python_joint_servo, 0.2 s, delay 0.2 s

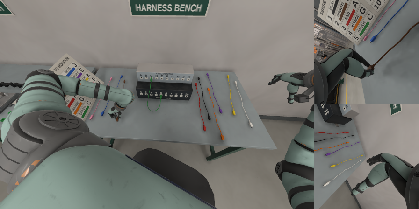R joints 45 24 5 105 69 -131 22, 550 -277 311, 21 -34 -92, 85 52 1, 81, tips 13 -10 103, 18 89 104, 3 90 105. L joints 38 78 -73 118 110 -122 -146, 240 405 47, -15 -9 -99, 51 -86 0, 2, tips 13 -28 105, 13 -49 106, 6 -37 56. Torso joints 358. Base. Head 26 53. Camera 74 34 629, 52 27 -81, 45 -90 -1
right.servo_j([0.786, 0.418, 0.082, 1.830, 1.209, -2.278, 0.383])
right.gripper.move(0.081)
right.move_thumb(0.013, -0.010, 0.103)
right.move_index(0.018, 0.089, 0.104)
right.move_middle(0.003, 0.090, 0.105)
left.servo_j([0.665, 1.354, -1.281, 2.054, 1.924, -2.125, -2.554])
left.gripper.move(0.002)
left.move_thumb(0.013, -0.028, 0.105)
left.move_index(0.013, -0.049, 0.106)
left.move_middle(0.006, -0.037, 0.056)
torso.move(0.358)
base.move(0.000, 0.000, 0.000)
head.move(0.462, 0.922)

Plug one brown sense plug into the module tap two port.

left.servo_j([0.722, 1.377, -1.289, 2.064, 2.055, -2.131, -2.450])
left.gripper.move(0.000)
left.move_thumb(0.014, -0.035, 0.103)
left.move_index(0.014, -0.042, 0.104)
